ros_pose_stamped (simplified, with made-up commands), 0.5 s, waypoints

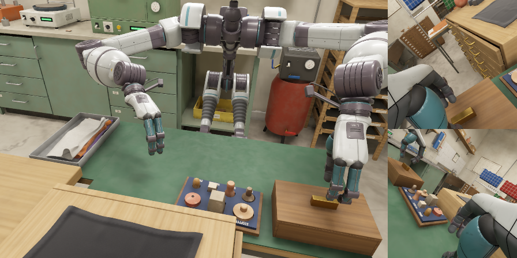R 843 -187 89, 33 20 -92, 79 48 39, 40, tips 21 28 153, 30 88 155, 6 88 155. L 971 286 129, 1 2 -100, -100 5 -1, 45, tips 21 -25 153, 30 -91 154, 6 -91 154. Camera 1501 22 576, -84 -11 -53, -15 99 3
right_pose: {position: {x: 0.8434, y: -0.1874, z: 0.0886}, orientation: {x: 0.482, y: 0.854, z: 0.172, w: 0.098}}
right_gripper: {position: 0.0398}
right_thumb: {thumb_x: 0.0213, thumb_y: 0.0278, thumb_z: 0.1531}
right_index: {index_x: 0.0301, index_y: 0.0880, index_z: 0.1547}
right_middle: {middle_x: 0.0056, middle_y: 0.0880, middle_z: 0.1547}
left_pose: {position: {x: 0.9711, y: 0.2857, z: 0.1291}, orientation: {x: -0.689, y: 0.725, z: 0.003, w: 0.008}}
left_gripper: {position: 0.0450}
left_thumb: {thumb_x: 0.0213, thumb_y: -0.0255, thumb_z: 0.1530}
left_index: {index_x: 0.0299, index_y: -0.0907, index_z: 0.1544}
left_middle: {middle_x: 0.0058, middle_y: -0.0911, middle_z: 0.1543}

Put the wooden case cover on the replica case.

right_pose: {position: {x: 0.8435, y: -0.1873, z: 0.0886}, orientation: {x: 0.482, y: 0.854, z: 0.172, w: 0.098}}
right_gripper: {position: 0.0396}
right_thumb: {thumb_x: 0.0215, thumb_y: 0.0276, thumb_z: 0.1531}
right_index: {index_x: 0.0301, index_y: 0.0875, index_z: 0.1547}
right_middle: {middle_x: 0.0057, middle_y: 0.0876, middle_z: 0.1547}
left_pose: {position: {x: 0.9740, y: 0.2800, z: 0.1184}, orientation: {x: -0.689, y: 0.725, z: 0.003, w: 0.008}}
left_gripper: {position: 0.0439}
left_thumb: {thumb_x: 0.0215, thumb_y: -0.0257, thumb_z: 0.1528}
left_index: {index_x: 0.0299, index_y: -0.0897, index_z: 0.1552}
left_middle: {middle_x: 0.0058, middle_y: -0.0907, middle_z: 0.1550}
